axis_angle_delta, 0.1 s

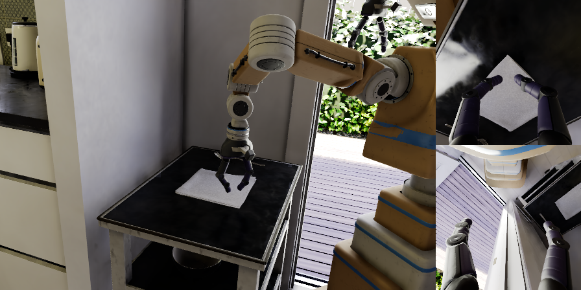R 281 44 1110, 0 0 -100, 0 100 0, 126, tips 0 -74 146, 0 74 147. L 212 531 732, 0 0 -100, 0 100 0, 20, tips 0 19 146, 0 -18 146. Camera -581 973 1182, 85 -41 -34, -42 -91 5

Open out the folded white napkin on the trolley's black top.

right position: 0.0 0.0 0.0
left position: -0.4 0.5 -1.9; rotation: 0.77 -0.62 -0.16 0.1; gripper: 2.0; thumb: 0.0 0.0 0.0; index: 0.0 0.0 0.0
